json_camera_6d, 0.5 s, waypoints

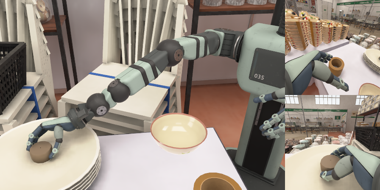R -280 154 741, -33 89 -30, -94 -29 16, 54, tips 13 6 104, 18 72 105, 3 73 105, -10 70 102. L 270 42 610, -76 42 49, 16 -61 77, 81, tips 13 10 103, 18 -89 104, 3 -89 105, -11 -90 102. Camera 594, 0 -86 -52
{"right": {"position": [-0.280, 0.154, 0.741], "rotation": [-0.057, -0.336, -0.940, -0.942, -0.293, 0.162], "gripper": 0.054, "thumb": [0.013, 0.006, 0.104], "index": [0.018, 0.072, 0.105], "middle": [0.003, 0.073, 0.105], "ring": [-0.010, 0.070, 0.102]}, "left": {"position": [0.270, 0.042, 0.610], "rotation": [-0.625, -0.671, -0.399, 0.163, -0.612, 0.774], "gripper": 0.081, "thumb": [0.013, 0.010, 0.103], "index": [0.018, -0.089, 0.104], "middle": [0.003, -0.089, 0.105], "ring": [-0.011, -0.090, 0.102]}}

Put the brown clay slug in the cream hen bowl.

{"right": {"position": [-0.261, 0.126, 0.731], "rotation": [-0.065, -0.334, -0.940, -0.941, -0.294, 0.170], "gripper": 0.037, "thumb": [0.014, 0.033, 0.101], "index": [0.018, 0.058, 0.104], "middle": [0.003, 0.064, 0.104], "ring": [-0.010, 0.068, 0.102]}, "left": {"position": [0.269, 0.043, 0.609], "rotation": [-0.624, -0.672, -0.399, 0.163, -0.611, 0.774], "gripper": 0.081, "thumb": [0.013, 0.010, 0.103], "index": [0.018, -0.089, 0.104], "middle": [0.003, -0.089, 0.105], "ring": [-0.011, -0.090, 0.102]}}
